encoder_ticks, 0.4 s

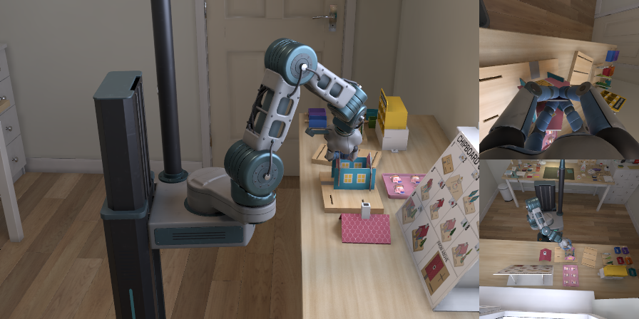R joints 50 -77 15 122 -35 16 5, 444 220 127, 6 64 -76, 75 48 46, 3, tips 0 -11 156, 11 0 156, 0 11 156, -11 0 156. Torso joints 542. Base. Camera 108 -1387 856, 2 91 -42, 100 -3 -2
2620,1171,2213,3432,1652,2233,2105,3,0,-11,156,11,0,156,0,11,156,-11,0,156,542,0,0,2048

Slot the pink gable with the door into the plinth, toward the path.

2620,1170,2228,3440,1657,2213,2092,0,0,8,145,-20,0,133,-1,-21,132,20,0,133,542,0,0,2048
